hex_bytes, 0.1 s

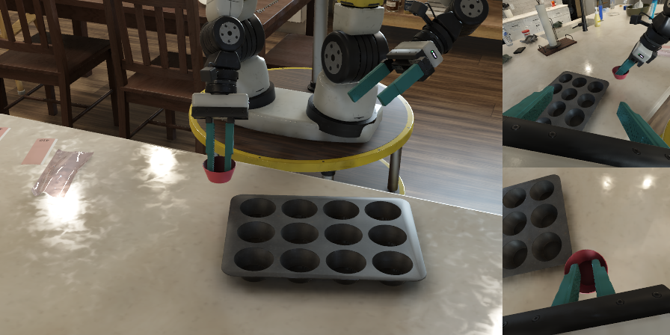R -66 747 1332, -2 84 -54, -100 1 5, 23. L 226 600 1345, -75 47 -46, -33 34 88, 110. Camera 824, 0 49 87, 100 0 0

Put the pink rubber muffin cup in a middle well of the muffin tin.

87676C7FF81E8097CCC93800800800800800800000
